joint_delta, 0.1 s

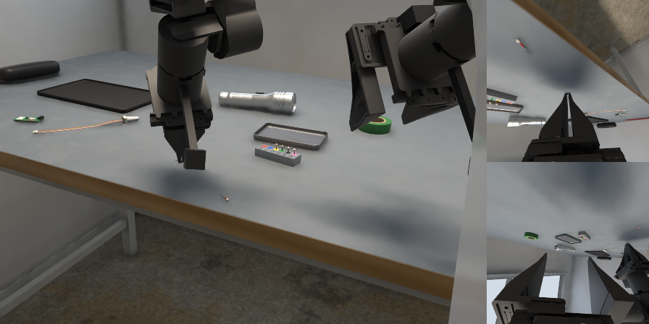R joints 15 49 63 21 57 -28, 630 -69 911, 45 68 -57, -84 54 -2, 75. L joints 23 44 79 48 123 76, 516 172 833, 34 45 -83, -82 57 -3, 3. Camera 101 -252 1085, 73 55 -40, 61 -79 3

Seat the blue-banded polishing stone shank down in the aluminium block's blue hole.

L513444600352456329499
